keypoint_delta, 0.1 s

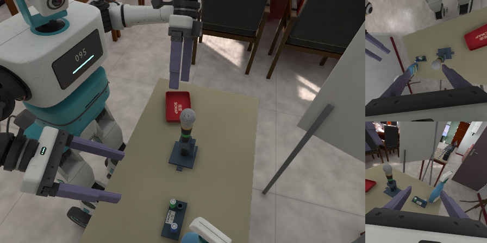R -119 495 255, 87 49 4, 9 -10 -99, 98. L 17 452 532, -4 87 -48, 28 47 84, 106. Base. Camera 803, 4 76 64, 100 -5 0

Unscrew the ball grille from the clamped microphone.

R512495511493512495485520494 L503499491516497510489513513 B500500500
